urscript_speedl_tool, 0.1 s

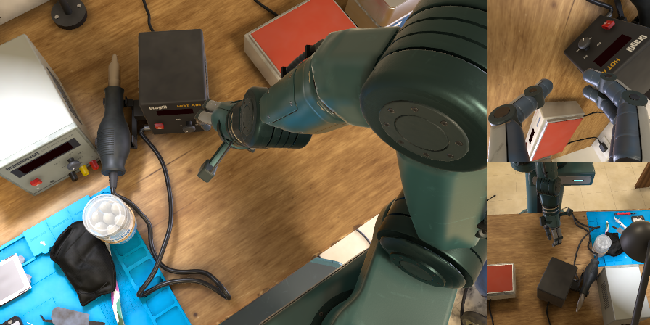R -27 660 277, -30 90 32, -79 -42 45, 29, tips 0 -23 122, 10 21 123, -10 21 123. Camera 808, 1 95 32, 100 -1 0

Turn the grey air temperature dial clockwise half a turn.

speedl(in_tool([0.065, -0.004, 0.065, -0.21, -0.49, 0.43]), a=5)
rq_move(185)
set_thumb([0.000, 0.000, 0.000])
set_index([0.000, 0.000, 0.000])
set_middle([0.000, 0.000, 0.000])
